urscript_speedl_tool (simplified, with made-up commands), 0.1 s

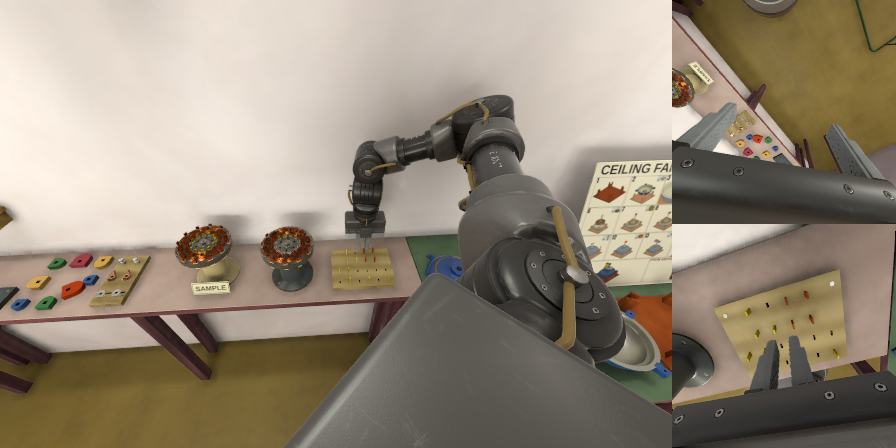R 82 593 537, 1 100 -1, 100 -1 1, 14. L -555 192 110, 0 100 0, -69 0 -72, 110. Base. Head -46 43. Camera 689, 0 68 73, 100 0 0

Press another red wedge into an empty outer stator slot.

right: speedl(in_tool([0.001, 0.023, 0.126, -0.02, 0.01, -0.12]), a=5)
right: rq_move(223)
left: speedl(in_tool([0.000, 0.000, 0.000, 0.00, 0.00, 0.00]), a=5)
left: rq_move(0)
set_base([0.000, 0.000, 0.00])
set_head([0.00, 0.00])
